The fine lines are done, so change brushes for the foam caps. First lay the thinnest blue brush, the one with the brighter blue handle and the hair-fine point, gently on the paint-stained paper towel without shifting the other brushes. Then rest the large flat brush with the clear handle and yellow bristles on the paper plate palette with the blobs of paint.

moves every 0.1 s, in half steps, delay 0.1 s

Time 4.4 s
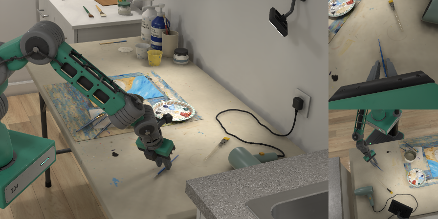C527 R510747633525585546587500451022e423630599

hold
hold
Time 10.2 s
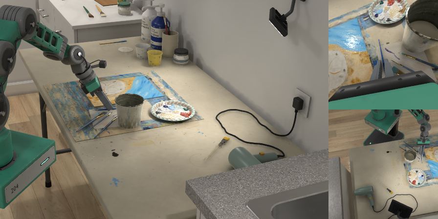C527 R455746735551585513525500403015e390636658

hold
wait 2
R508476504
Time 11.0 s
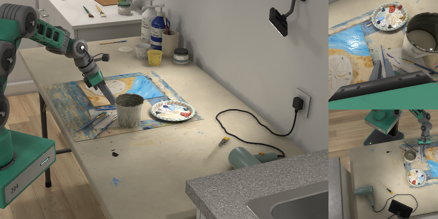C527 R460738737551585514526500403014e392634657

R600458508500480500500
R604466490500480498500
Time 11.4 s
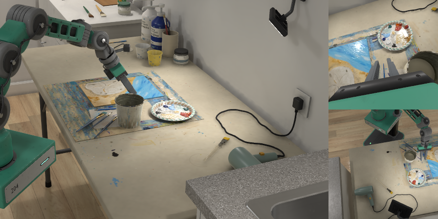C527 R480729738549585520538499408032e401634654

R597484452502480498500
R591488440502480498500
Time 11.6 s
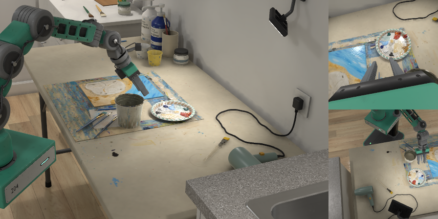C527 R490727735548585523545499411044e406634652

R589490432502480500500
R582494426502480500500
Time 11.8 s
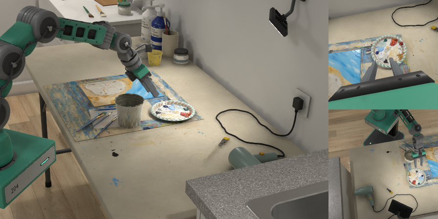C527 R500726729547584527551499414044e410633648

R576498422502482500500
R572500418502482498500
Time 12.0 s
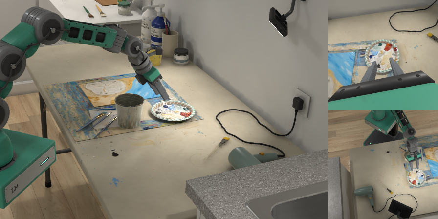C527 R508725722545584531557500418044e414633643

R570500416502482498500
R566502413500480498500
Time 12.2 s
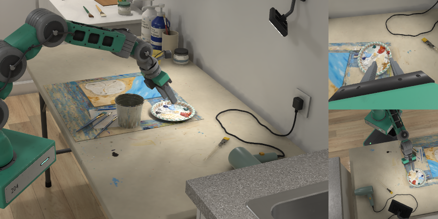C527 R516725714543584534562500422044e418633638

R564502411500480500500
R562504411502482500500
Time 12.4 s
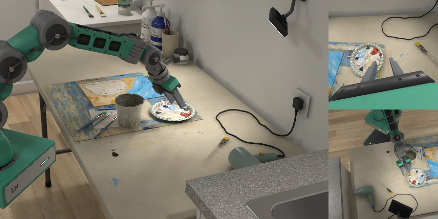C527 R521725707542583536566499425044e422633633

R562504411502482500500
R560506409502482498500
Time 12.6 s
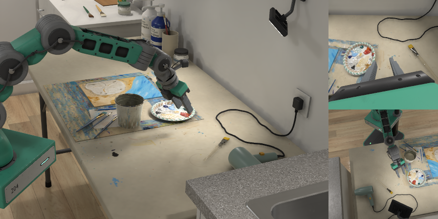C527 R527726698539583539571499430044e426635629

R560504407502482498500
R558506407502480500500
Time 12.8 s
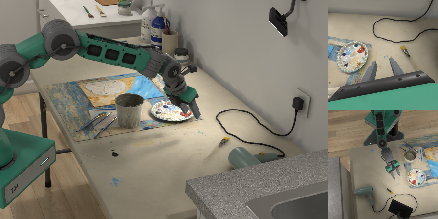C527 R535726686536583542577499436044e431637624

R560506409502480500500
R556510417502482500500
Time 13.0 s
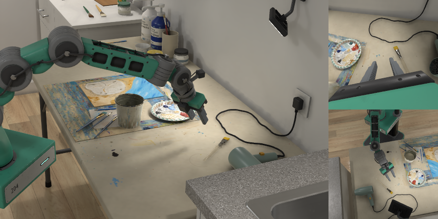C527 R541727677534583545581499441044e436641619

R550510427502486498500
R539514447500490498500
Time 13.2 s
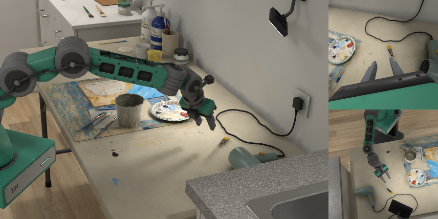C527 R547728668530582548584500446044e442648614

R529514469500492500500
R516510488
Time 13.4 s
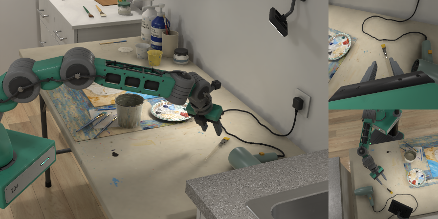C527 R551729662529582549586499450044e446654610

hold
hold
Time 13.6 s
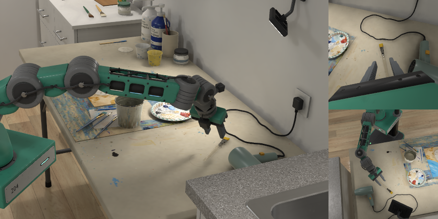C527 R553730660527583549587500452044e448659609

hold
hold
